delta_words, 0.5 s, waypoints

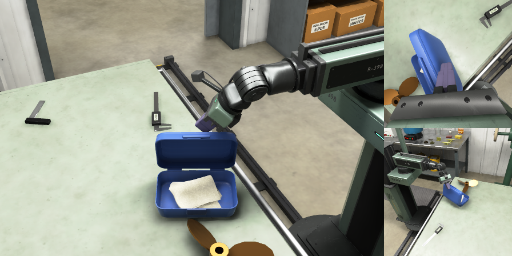R 28 702 884, -58 80 17, 28 0 96, 0. Camera 890, 0 63 78, 100 0 0

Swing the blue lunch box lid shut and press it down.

R right 1 up 7 near 23 tipaway 1 tipleft 3 open 1
